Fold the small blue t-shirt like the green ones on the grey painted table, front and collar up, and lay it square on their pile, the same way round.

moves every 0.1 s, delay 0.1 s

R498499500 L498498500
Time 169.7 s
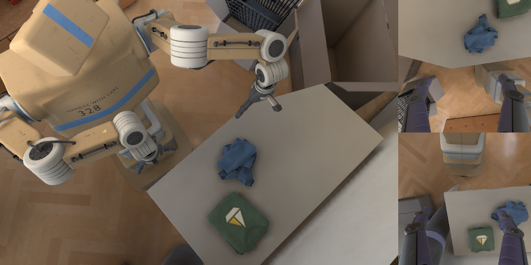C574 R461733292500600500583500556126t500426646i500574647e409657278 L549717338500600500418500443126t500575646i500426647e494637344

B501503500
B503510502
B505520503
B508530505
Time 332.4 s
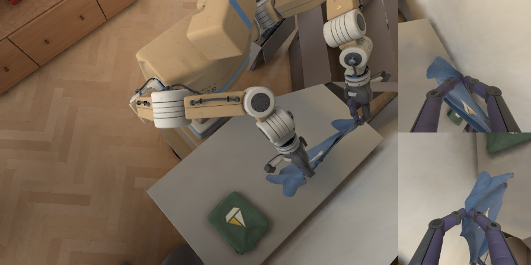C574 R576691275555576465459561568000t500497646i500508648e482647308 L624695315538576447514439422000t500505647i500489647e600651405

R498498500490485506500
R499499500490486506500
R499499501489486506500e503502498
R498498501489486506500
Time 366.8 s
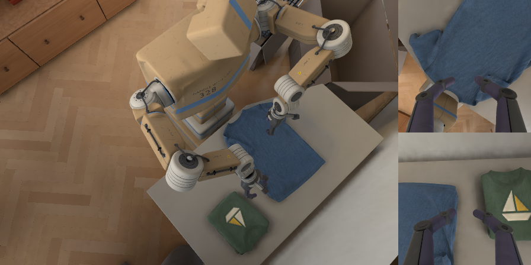C574 R561777266541585467428508431032t500475646i500524646e491686276 L572775335498600499489498401037t500527646i500474647e602679374

R519510495491493499500t500503499i500497499e514521502 L485509485500508498500
R522512494493499498500t500499500i500501501e516524504 L483511482500509499500
R515509496 L488508487500506500500e491515487
Le503519494
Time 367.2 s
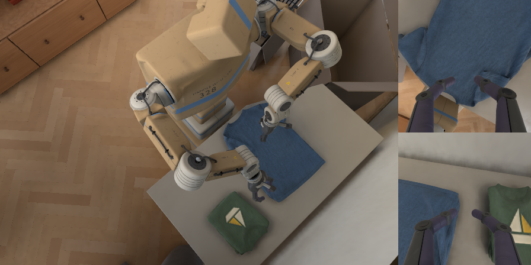C574 R569782263544581461434500425028t500477645i500522646e496693278 L566779329501600500477500403036t500526646i500474647e595683367

L499499501e512522499
R503501500499501499500 L496502499499502500500e505519496
R514510496498504498500 L489511489500507500500e489516488
R523518493497506496500 L482518480500511500500e476514482
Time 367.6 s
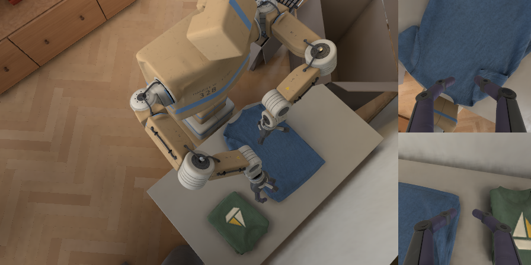C574 R571783263544580459433499426029t500477646i500523647e499696279 L565780328500600500475500403036t500526646i500474647e595690365

R526522492497507496500 L479523478500513500500
R521519494497506496500 L482520482499512499500
R511509498 L491511492e491517492
L497503498499502500500e502515497
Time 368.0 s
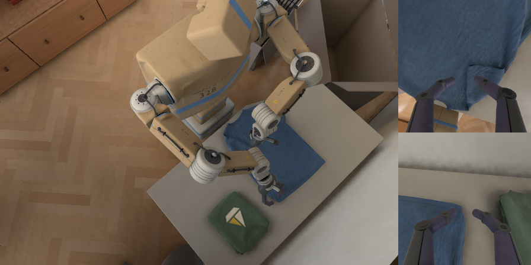C574 R580792259544576452426500432029t500477646i500523647e506705284 L557789319501600500459501409036t500526646i500474647e586697359

R502501500499501499500t500501500i500496499 L499502499499502500500e501512499
R506507499498503498500t500505499i500491498e504518504 L495508495499504500500e494511497
R506508498498503498500t500501500i500497499e504521504 L494509495500505500500
R503503499499502499500i500503501 L496504497
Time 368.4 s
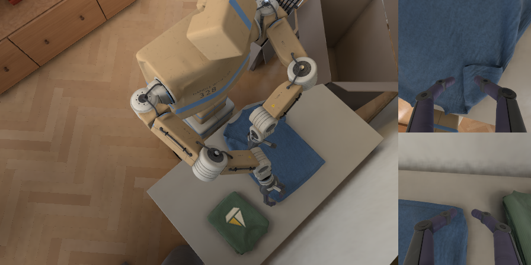C574 R583794258544574450425500434022t500479645i500518645e508710285 L556792318500600500455500411036t500526646i500474647e584701358

Rt500498501
hold
hold
hold
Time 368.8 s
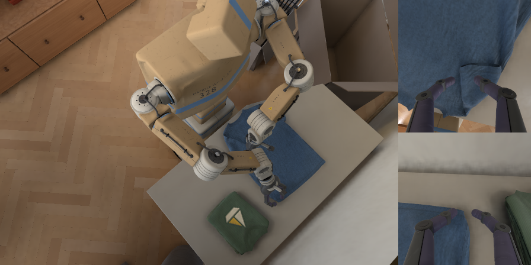C574 R583795258544574449424500435028t500477646i500522647e508710286 L555793317500600500453500412036t500526646i500474647e584701357

hold
L501498502
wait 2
L500499501
hold
R499499501 L500500501
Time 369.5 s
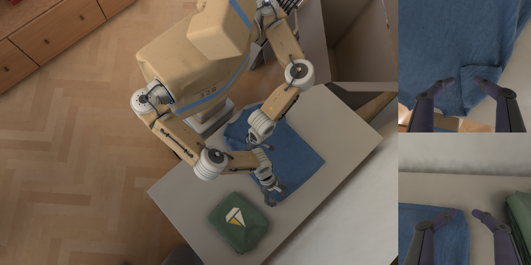C574 R583795258544574449424500435028t500477646i500522647e508710286 L556793317500600500454500411036t500526646i500474647e584701357

R499505501 L499505501
R498511501 L499511502e500514498
R498513502 L499514502
R498512502 L500513501
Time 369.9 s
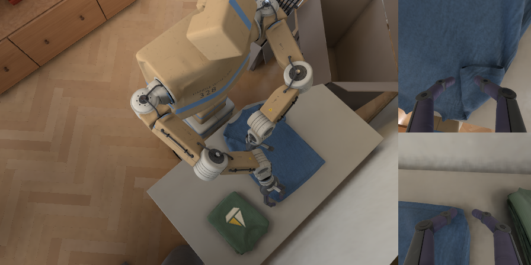C574 R582798258544574449424500435028t500477646i500522647e508712286 L555796317500600500453500411036t500526646i500474647e584703357

R498507501 L500507501
L500502502
R499499501
hold
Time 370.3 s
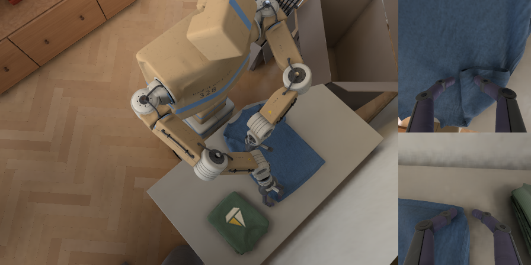C574 R582801258544574449424500435028t500477646i500522647e508715286 L556799317500600500453500411036t500526646i500474647e584707357

Rt500505500i500495500 Lt500494500i500505500
R500499502
R501499503500500501500t500505500i500495500 Lt500494500i500505500
R502499503t500506500i500495500 Lt500494500i500505500
R501499503t500505500i500495500 Lt500494500i500505500
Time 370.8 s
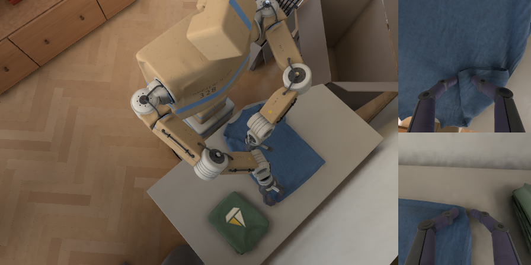C574 R583801259543574449424500435018t500482646i500517647e509715287 L556799317500600500453500411025t500520646i500479647e584707357

R501499503t500505500i500494500 Lt500494500i500505500
R501499503t500506500i500494500 Lt500494500i500505500
R501499503t500506500i500494500 Lt500494500i500505500
R501499503t500506500i500494500 Lt500494500i500505500
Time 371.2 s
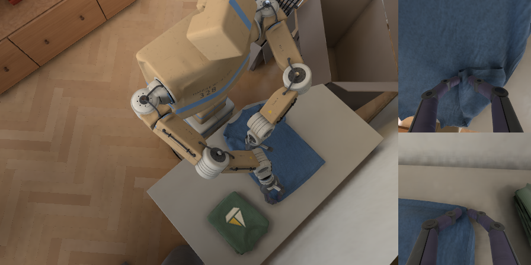C574 R584801259543574449424500435006t500488647i500511647e509715288 L556799318500600500453500411011t500512646i500484647e584707357

R501499502t500506500i500494500 Lt500494500i500505500
R501500502t500507499i500494499 Lt500494500i500505500
R501500502t500507499i500492499 Lt500494500i500505500
Rt500508496i500489495 Lt500494499i500506499
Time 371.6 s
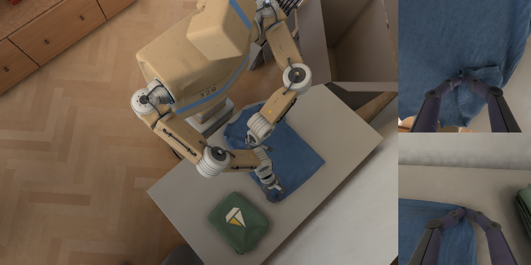C574 R584801260543574449424500435000t500492647i500509648e510715289 L556799318500600500453500411001t500506647i500489647e584707357

Rt500516491i500475487 Li500507499
Rt500524486i500464478 Lt500492496i500509496
Rt500526485i500463476 Lt500484492i500522490
Lt500476486i500532481
Lt500474484i500536478
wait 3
R500498502 L500497503500498500500
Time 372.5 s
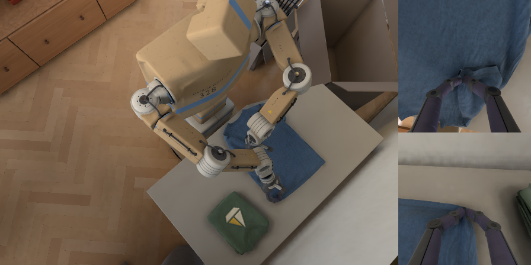C574 R585801260543574449424500435000t500493647i500509648e510715289 L556799318500600500453500411000t500505647i500489648e584707357

R501497502500499500500 L501494504500497500500
R503494504500498499500 L503492507500496500500
R503491504499498499500t500521489i500470483 L504490509500495500500
R503491504499498499500t500514493i500479490 L504489510500494500500
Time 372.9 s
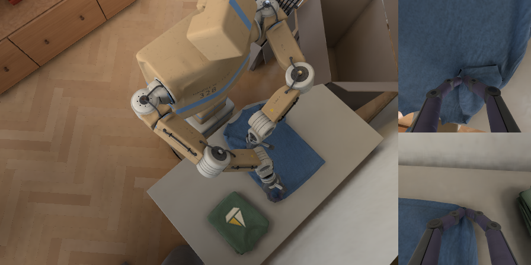C574 R586799261545574450425500434000t500493647i500509648e510714289 L557797320500600500459500409000t500505647i500489648e587705358

R504491504499497499500 L505489509500494500500e509491503
R504491504 L504490509500495500500e508489503
R503491505499498499500 L504489510500494500500e508488505
R503491505499497499500 L504489510501494500500e507489504
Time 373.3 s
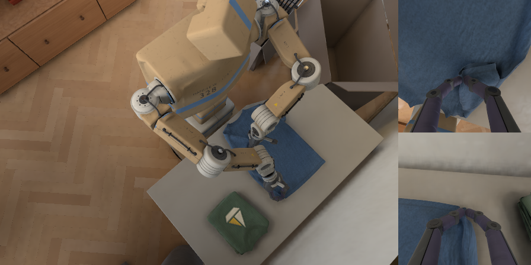C574 R588796263547573450427500431000t500492647i500508648e510712289 L559793323500600499466499406000t500505647i500489648e591701360

R503491504 L504490510501494500500e508490504
R503492503500498499500 L503491508500495500500
R502495503 L502494506500497500500
hold
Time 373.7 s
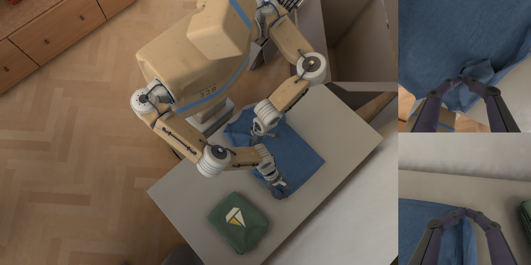C574 R589794264549572451429501429000t500492647i500508648e510710288 L560789326500600500473500404000t500505647i500489648e593698362

hold
R499498501
hold
hold
hold
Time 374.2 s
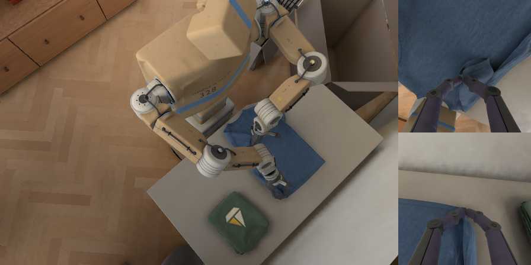C574 R589794264549572451430501429000t500492647i500508648e510710288 L560789326500600500473500404000t500505647i500489648e593698362

hold
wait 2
R501499503499499500500 L501498505500497500500
R503499504499498500500 L502498509500495500500e506495504
R505498506499497500500 L503498513500492500500e508491506
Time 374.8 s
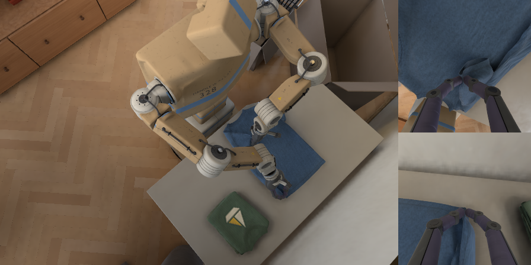C574 R590794264550572451430500428000t500492647i500508648e511711289 L561789327500600500476500403000t500505647i500489648e595697363

R507498507499496499500 L504499516500490500500
R508498509499495499500 L505498518500489500500
R508499509499495499500 L505499518500489500500
R507500508499496499500e500508501 L504502517500489500500
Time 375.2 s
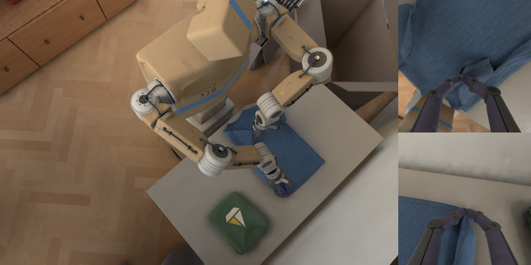C574 R593794267553571454435500424000t500492647i500508648e512711290 L563789333500600500489500401000t500505647i500489648e599696366

R506502507500496499500e499510500 L504505517501489500500
R505504505500495499500e501510501 L504507516501490500500
R505505505499495499500e501508502 L504509514501491500500
R504505505499496499500 L503508511500492500500
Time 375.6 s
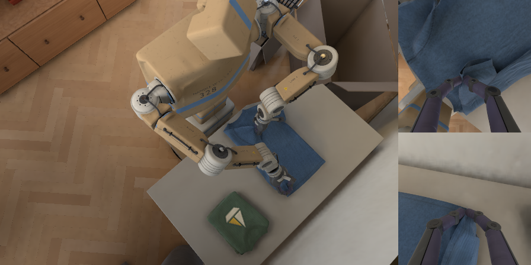C574 R596795269557570457440500420000t500492647i500508648e511714290 L565792340500600500505500400000t500505647i500489648e604698368

R503502504 L502505508500494500500
R500501502500499500500
L499500502
hold
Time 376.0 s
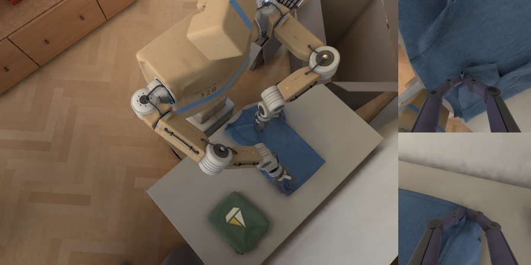C574 R598797270558569458442499419000t500492647i500508648e512715290 L566794342500600500511500401000t500505647i500489648e605700369

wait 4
L499499500
hold
hold
hold
R503499503500499500500 L501500503499499500500
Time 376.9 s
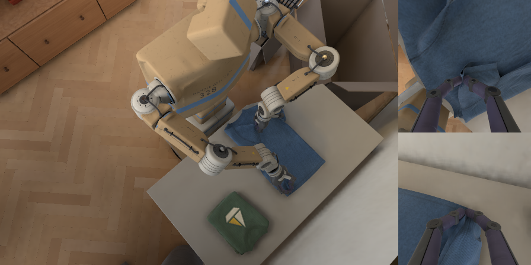C574 R598797270558569458442500419000t500492647i500508648e512715290 L566794342500600500511500401000t500505647i500489648e605700368

R507500505500498500500e502508505 L502503505499498500500
R509500507500497500500e502510505 L503504507500497500500
R508499506e503509506 L503504506
L502502504500499499500
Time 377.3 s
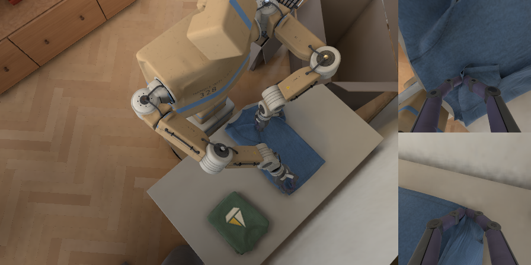C574 R601797272560570460444500417000t500492647i500508648e513718292 L567796344500600500514500401000t500505647i500489648e607701370

R501498501500499499500 L500500502
hold
hold
hold
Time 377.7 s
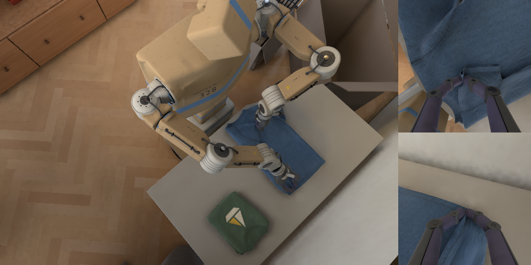C574 R602797273560569460445500416000t500492647i500508648e513718292 L567796344500600500515500401000t500505647i500489648e606701370

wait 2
R499498501t500512494i500482491 Lt500478486i500532481
Rt500502497i500494495 L500498501t500493494i500516491
R500497502t500490499i500508498 L500497501t500510498i500497498
Rt500487499i500513499 L500497501t500516499i500490499
R500497502t500486500i500514500 Lt500517500i500487501
